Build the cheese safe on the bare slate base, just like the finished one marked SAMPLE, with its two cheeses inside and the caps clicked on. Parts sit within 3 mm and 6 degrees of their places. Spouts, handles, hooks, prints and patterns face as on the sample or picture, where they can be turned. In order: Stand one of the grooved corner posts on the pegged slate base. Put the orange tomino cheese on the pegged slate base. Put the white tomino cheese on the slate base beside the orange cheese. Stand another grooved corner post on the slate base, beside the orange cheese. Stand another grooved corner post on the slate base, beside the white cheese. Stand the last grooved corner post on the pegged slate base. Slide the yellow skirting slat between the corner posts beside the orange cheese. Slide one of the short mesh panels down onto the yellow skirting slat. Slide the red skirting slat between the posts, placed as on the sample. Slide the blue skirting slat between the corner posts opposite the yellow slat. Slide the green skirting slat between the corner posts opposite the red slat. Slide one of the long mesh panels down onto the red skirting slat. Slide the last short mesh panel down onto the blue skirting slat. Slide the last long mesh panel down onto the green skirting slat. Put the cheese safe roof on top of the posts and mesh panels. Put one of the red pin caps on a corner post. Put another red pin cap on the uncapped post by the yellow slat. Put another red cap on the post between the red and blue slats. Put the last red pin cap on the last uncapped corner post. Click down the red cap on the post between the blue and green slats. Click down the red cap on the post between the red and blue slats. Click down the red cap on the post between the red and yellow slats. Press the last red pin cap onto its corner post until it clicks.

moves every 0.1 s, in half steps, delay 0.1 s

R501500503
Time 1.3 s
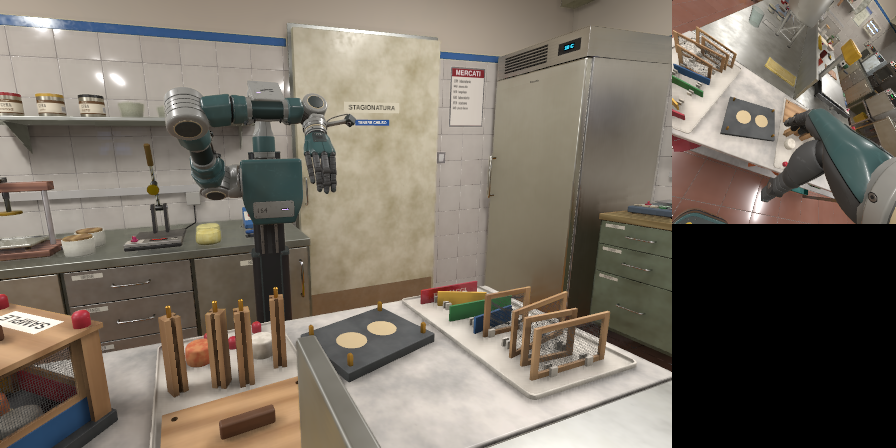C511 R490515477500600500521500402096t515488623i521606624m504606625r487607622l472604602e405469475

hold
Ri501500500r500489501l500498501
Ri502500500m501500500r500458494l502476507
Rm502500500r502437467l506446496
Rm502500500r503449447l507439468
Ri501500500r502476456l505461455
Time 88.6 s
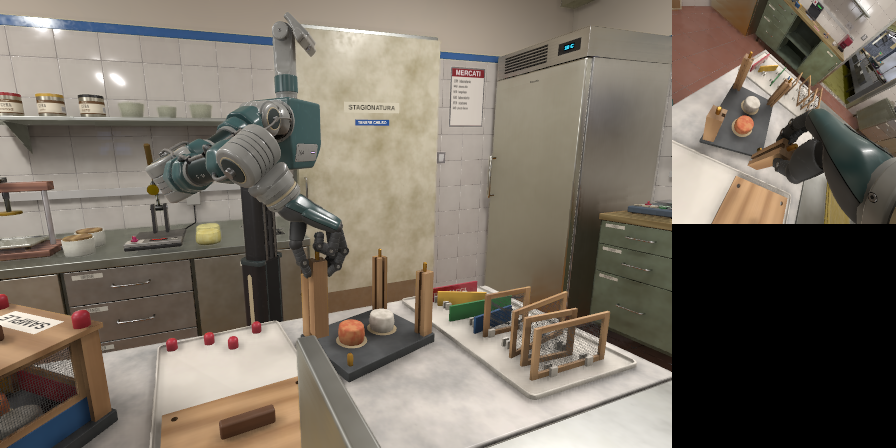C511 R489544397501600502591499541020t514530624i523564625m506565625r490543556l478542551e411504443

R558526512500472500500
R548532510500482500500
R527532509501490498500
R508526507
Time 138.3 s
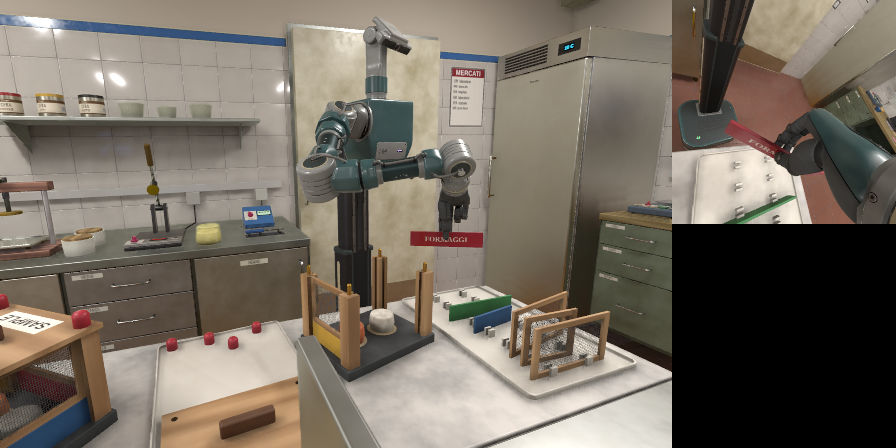C511 R567547478501600501531499595001t515539624i524554626m506555625r490542556l478542551e484509467

R475468487497536501500
R472470488497536501500e446474505
R471472487497538501500e444472508
R469474486496538502500e444472511
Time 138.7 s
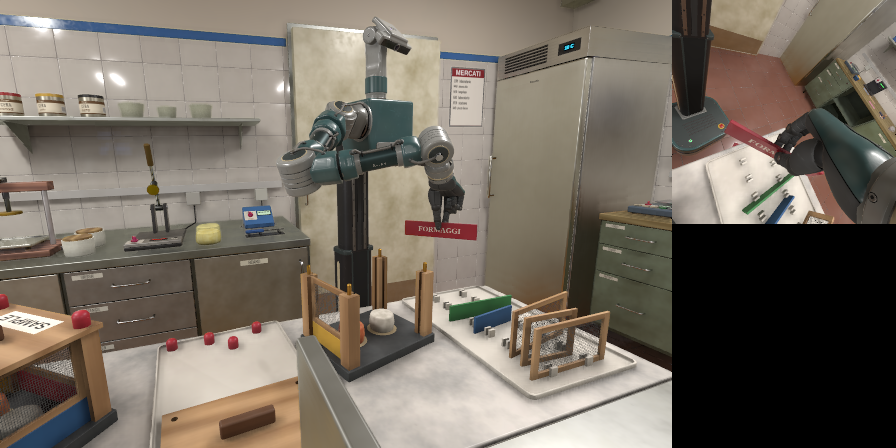C511 R562540475501600499556501583001t515539624i524554626m506555625r490542556l478542551e472504468

R467478485498536503500
R467480485499536502500
R465482484499538502500
R465484484498538503500
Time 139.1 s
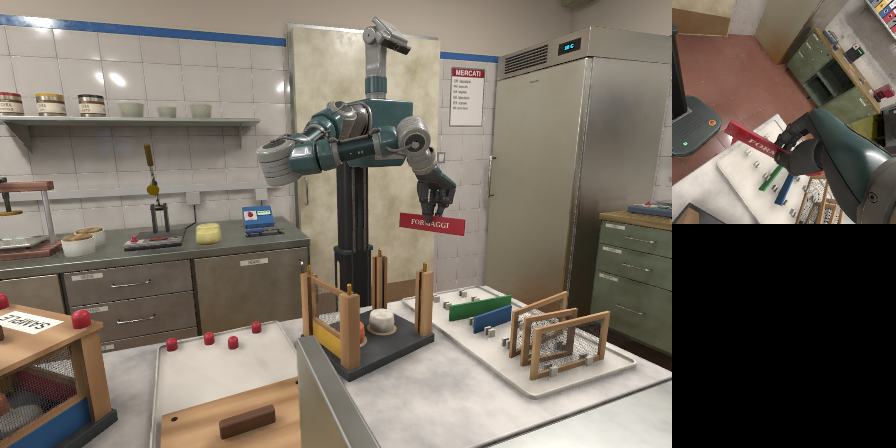C511 R555536471499600497574503567001t515539624i524554626m506555625r490542556l478542551e460499470

R464488483498536503500
R465490481497536501500
R465492481497538501500
R464494483498538503500
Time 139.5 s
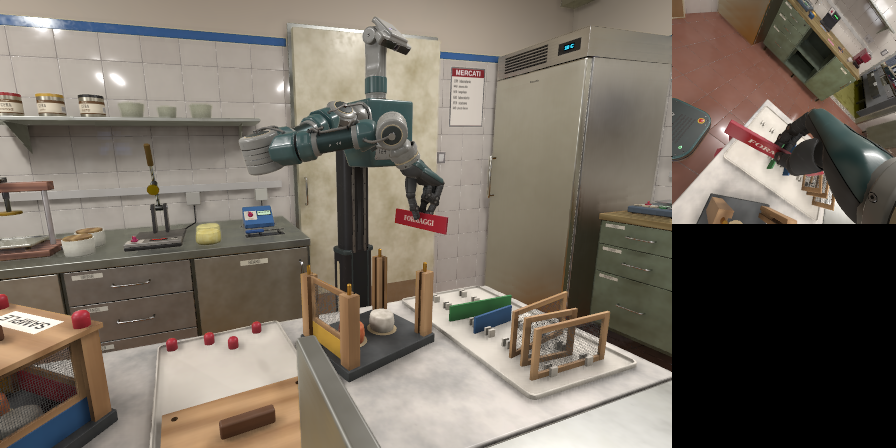C511 R546533466496600497591505540001t515539624i524554626m506556625r490542556l478542551e449492475

R462494482500538504500
R462496482498536503500
R463498480498536503500
R464498483499538502500
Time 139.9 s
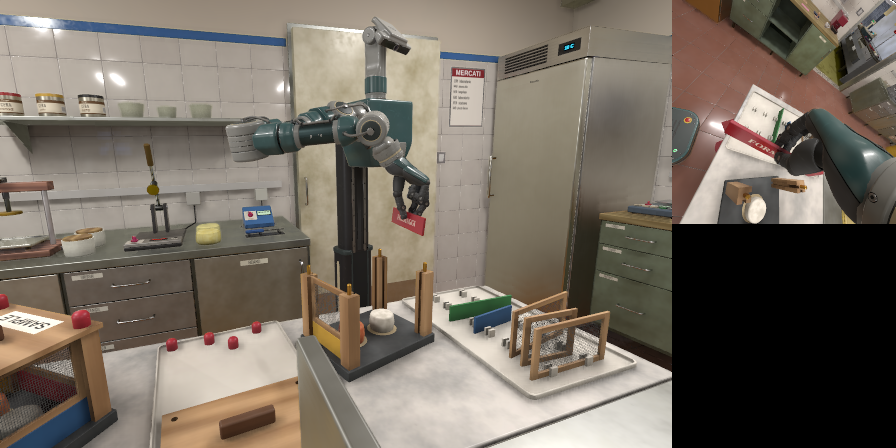C511 R538532461493600498599507513001t515539624i524554626m506556625r490542556l478542551e440485481

R465498481499538502500
R462498482500536504500
R462500482500536504500
R463500480501538503500
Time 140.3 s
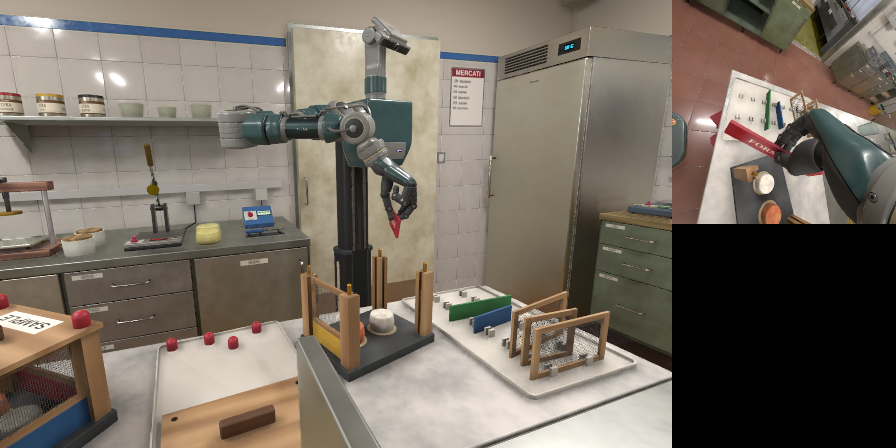C511 R530532457491600500598509485001t515539624i524554626m506556625r490542556l478542551e434477486

R462500482501538503500
R462500482501538503500
R464502483501536503500
R465504481501536503500
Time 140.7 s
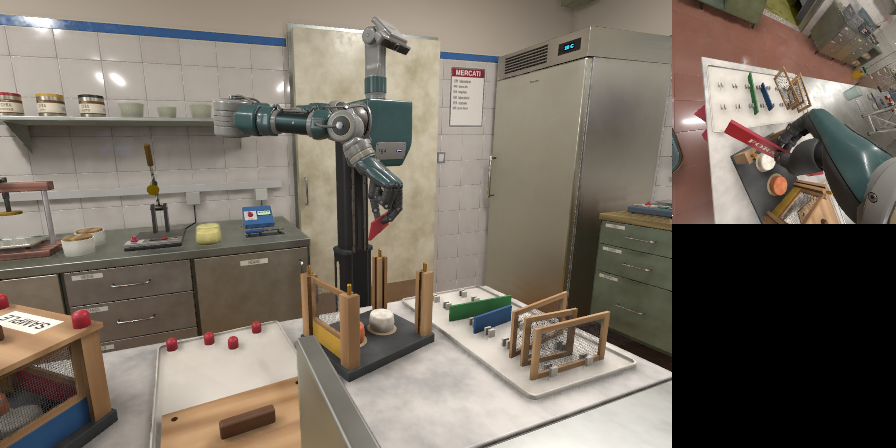C511 R521532452489599504590511458001t515539624i524554626m506556625r490542556l478542551e429470491

R463504480500538504500
R462504482500538504500
R462506482501536503500
R460510481501536503500
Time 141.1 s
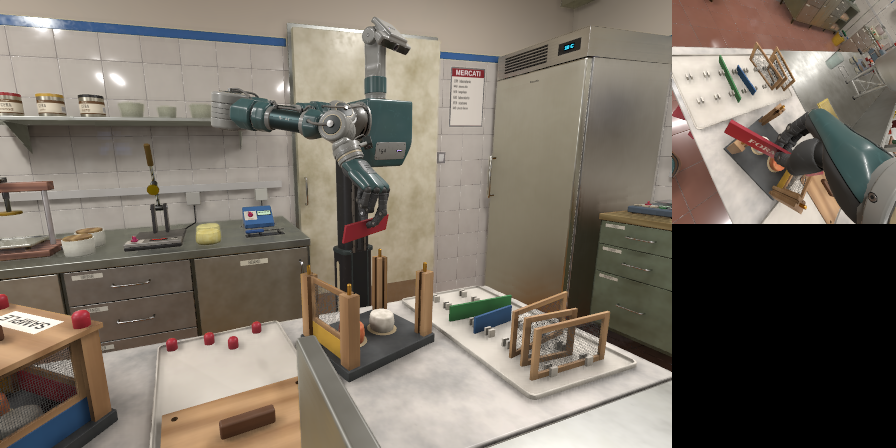C511 R513533447489599508575514435001t515539624i524554626m506556625r490542556l478542551e427465494

R459518480501532503500
R459526480502526501500
R469536486500518500500
R483544494
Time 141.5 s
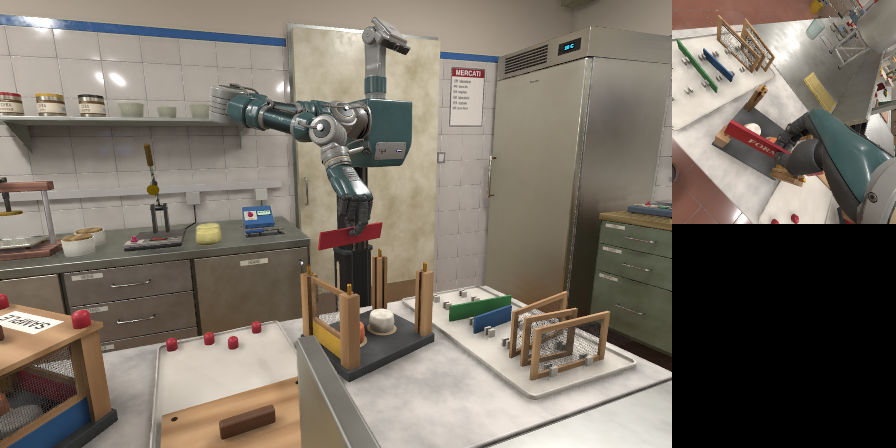C511 R504537442490599512557516419001t515539624i524554626m506556625r490542556l478542551e426462496

R496540500499502502500
R501528503
R501514503
hold
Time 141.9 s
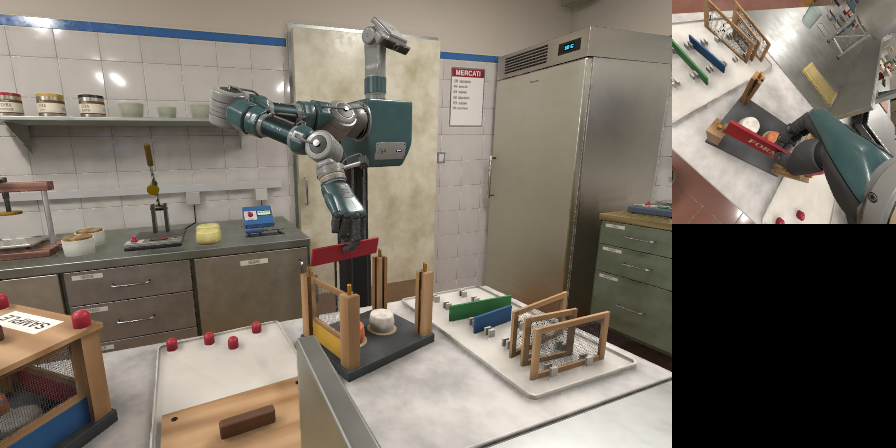C511 R502545441490599512554516417001t515539624i524554626m506556625r490542556l478542551e427464495

hold
hold
R502498504
hold
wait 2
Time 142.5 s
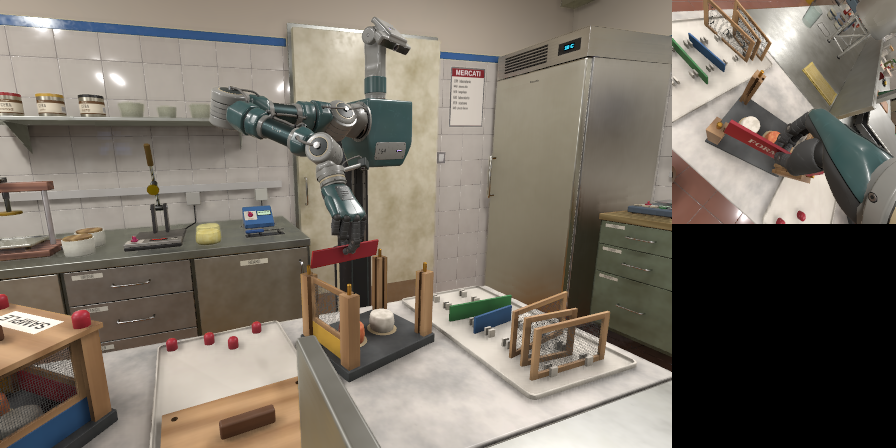C511 R502546441490599512554516417001t515539624i524554626m506556625r490542556l478542551e427464495

hold
hold
R501498503
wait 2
R502504504501502498500
R502512504502502497500
R502512504
R503508502
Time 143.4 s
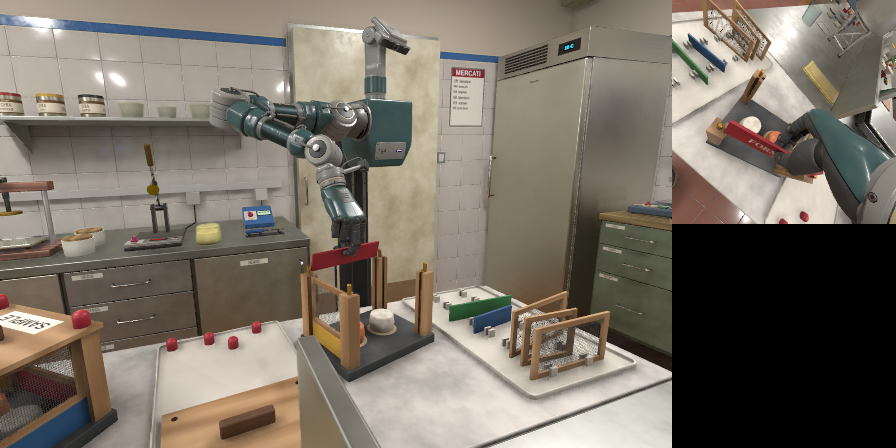C511 R502548441491599513553516417001t515539624i524554626m506556625r490542556l478542551e427464495

R503504502498500499500
R502502504495500497500
R499504506488500493500
R495506511482500487500
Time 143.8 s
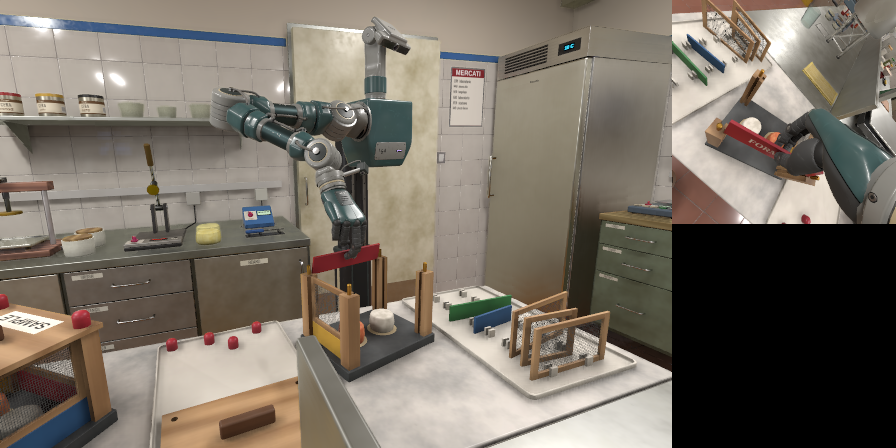C511 R502549441492599512553514417001t515539624i524554626m506556625r490542556l478542551e427465495

R495504511487500490500
hold
hold
hold
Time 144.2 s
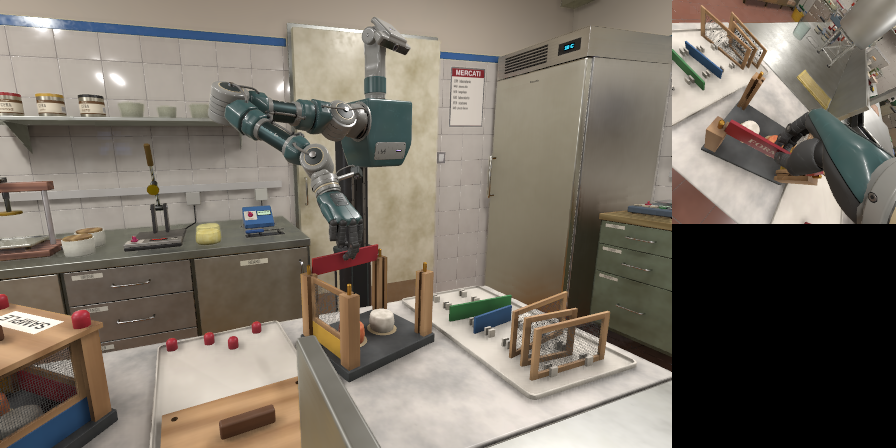C511 R502550442499600504554504416001t515539624i524554626m506556625r490542556l478542551e426461497

hold
R500504504493500496500t502512496i498492497m500495498r500501499
R499508506488500493500
R498510508488500493500i498491497
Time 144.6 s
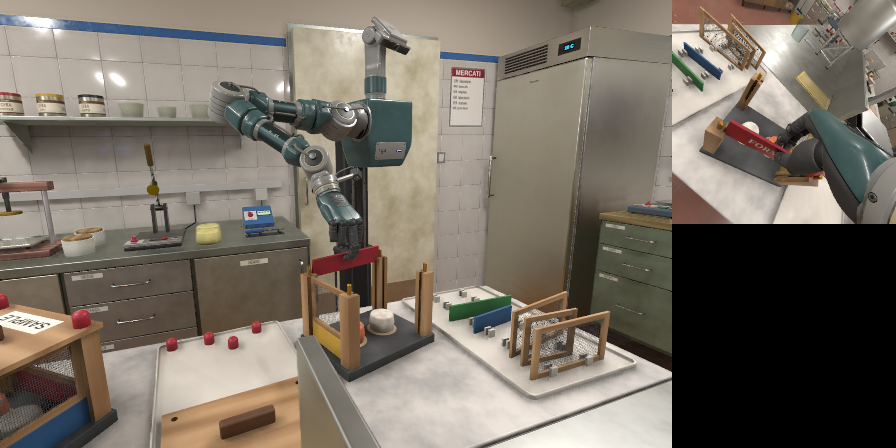C511 R502550441500600502554502416001t515539624i524554626m506556625r490542556l478542551e426461497

R498514508490500494500
R499526506
R502538504
R501546503
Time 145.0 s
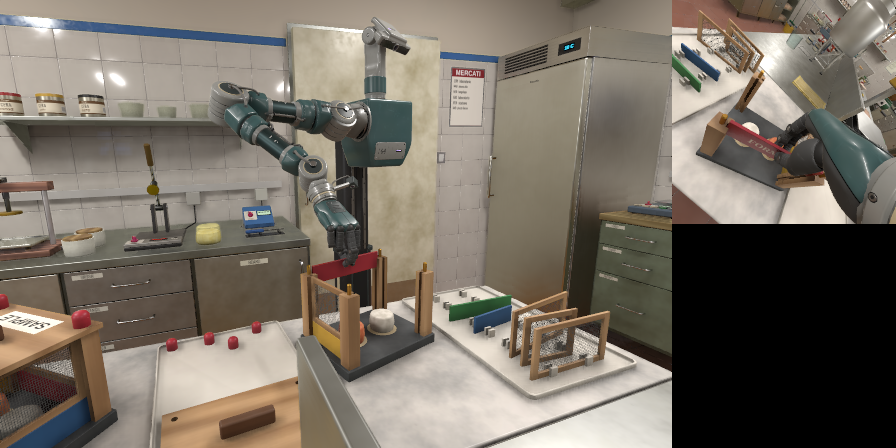C511 R501555442504600495554494416001t515539624i524554626m506555625r490543556l478542551e426461498

R501550503
R501554503
R501556503
R501556503
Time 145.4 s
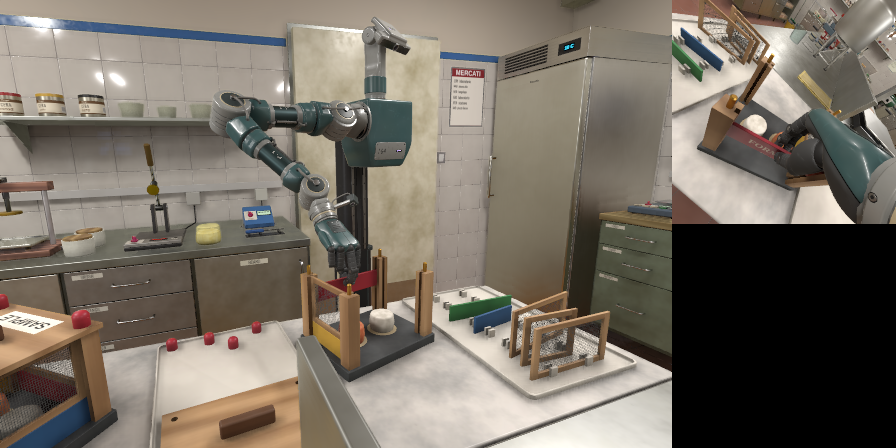C511 R501567442504600495553494416001t515539624i524554626m506555625r490543556l478542551e427468494

R501556503
R501552503
R501548503
R501534503
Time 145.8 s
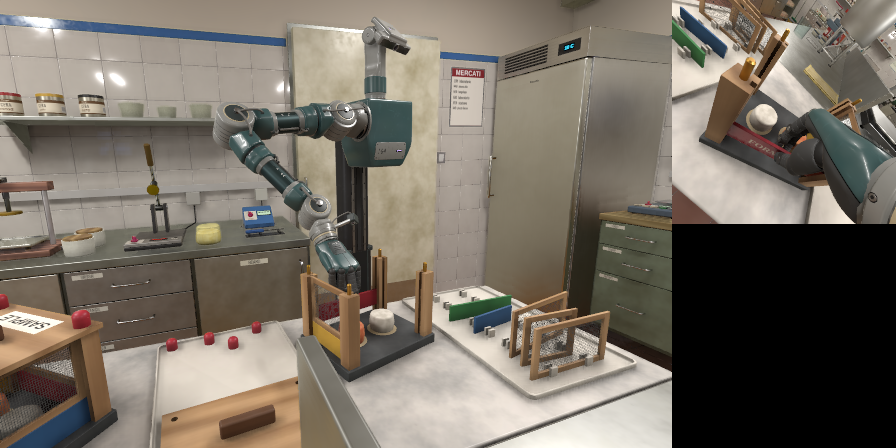C511 R502579442504600495553494416001t515539624i524554626m506555625r490543556l478542551e430476491

R499522502
R501508503
hold
hold
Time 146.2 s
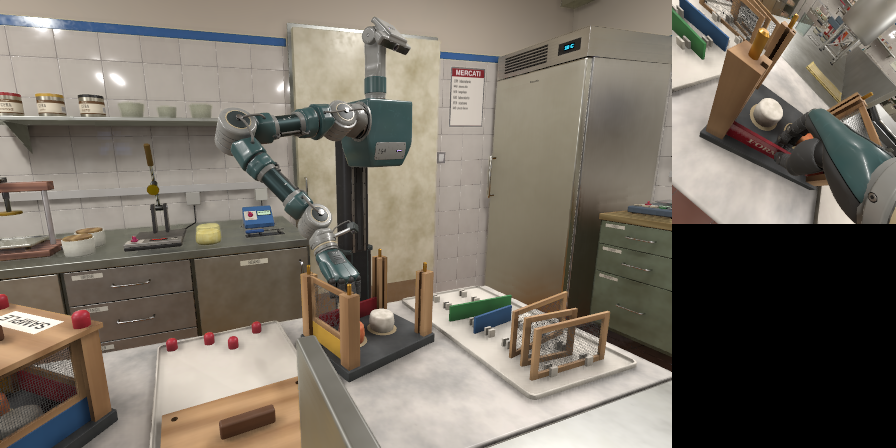C511 R501583442504600495553494416001t515539624i524554626m506555625r490543556l478542551e431480490

R501500503t501506498i499496498m500497499
Rt500499500i500499500m500499500
R501500503i500501500m500501500
Rt500499500i500502500m500502500
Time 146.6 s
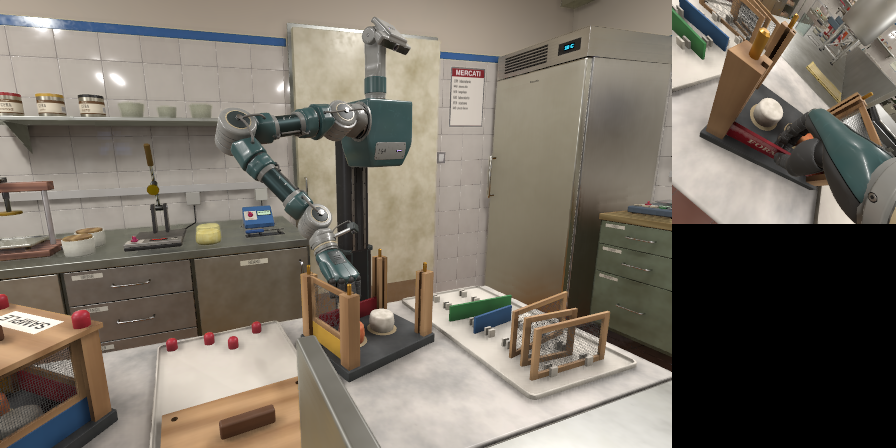C511 R501583442504600495553494416003t515537625i524554626m506555625r490543556l478542551e431480490

Rt500499500i500503500m500503500
Rt500498500i500503500m500503500
Rt500495500i500506500m500505500r500499504l501498502
Rt500496500m500503500l501497503
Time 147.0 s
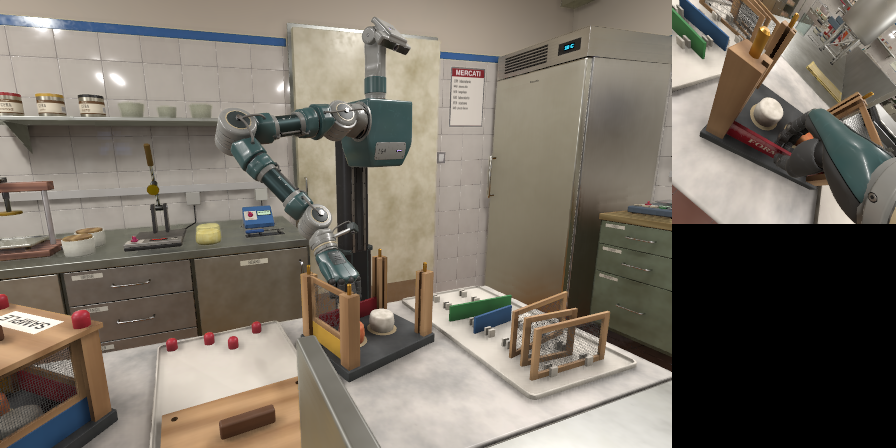C511 R501583442504600495553494416007t515536625i524557626m506558625r490543556l478542551e431480490

Rr500498507l500498505
R501496503m500501500
R501482503i500501499r500500504l500500503
R502464501r500500502
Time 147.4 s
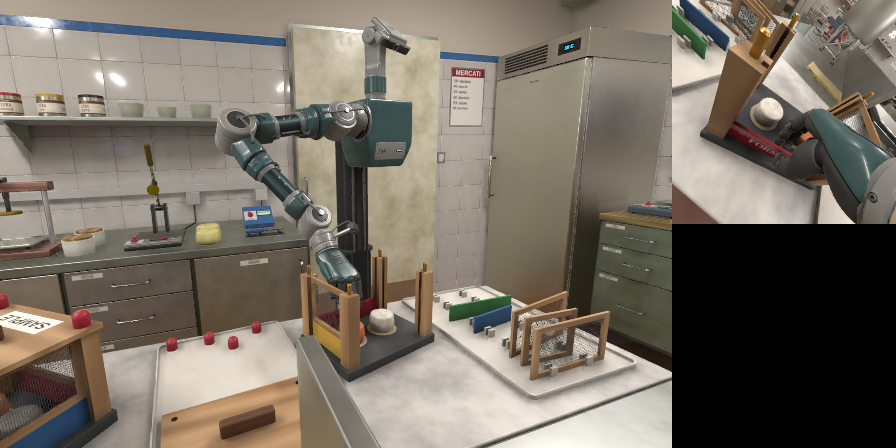C511 R501583442504600495553494416015t515532625i524562626m506562625r490541563l478539556e431480490

R506442501r500500502l501500502
R512422503
R524410503500502500500r500500502l500500502
R540408503
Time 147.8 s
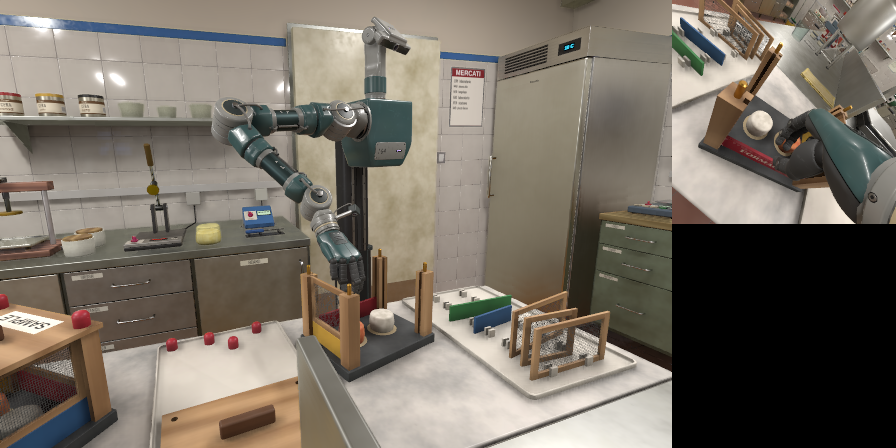C511 R503569442504600495553494416016t515532625i524562625m506562625r490541565l479539558e429473492

R562418502500502500500l500500501
R578432503500502500500
R594450503
R601466503500502500500
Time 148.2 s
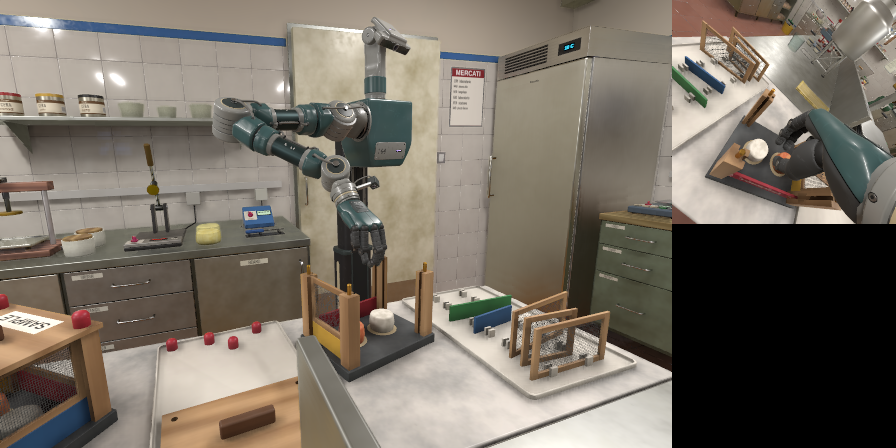C511 R517553442504600495552494415016t515532625i524562625m506562625r490541566l479539559e429472491

R606482503e556568445
R606492503500502500500
R608498502500502500500
R606506506500504500500
